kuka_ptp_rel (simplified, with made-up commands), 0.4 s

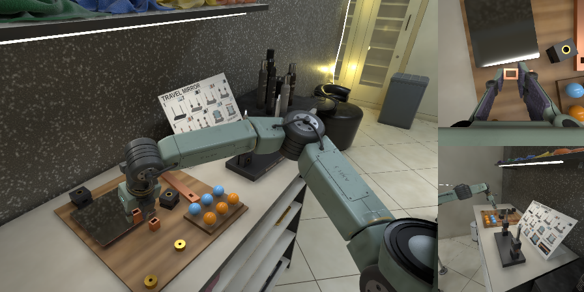R joints 39 109 -88 100 -95 82 76, 819 83 96, 41 -11 -90, -23 -97 1, 25. Torso joints 617. Base. Camera 320 401 625, 51 -70 -50, -81 -59 1

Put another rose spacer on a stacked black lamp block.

PTP_REL {A1 10.35, A2 -1.37, A3 8.11, A4 1.57, A5 0.98, A6 4.95, A7 -9.14}
GRIP(13.3)
SET_torso({t1 -1.4})
